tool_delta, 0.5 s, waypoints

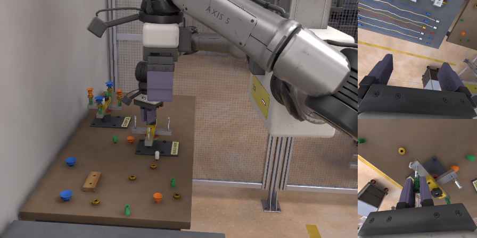R -91 565 1294, 0 100 0, -84 0 55, 14. L -24 205 618, 0 100 0, -4 0 100, 94. Base. Camera 1592, 1 40 92, 100 -4 0

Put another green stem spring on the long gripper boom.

R500498516500500500486 L500500500
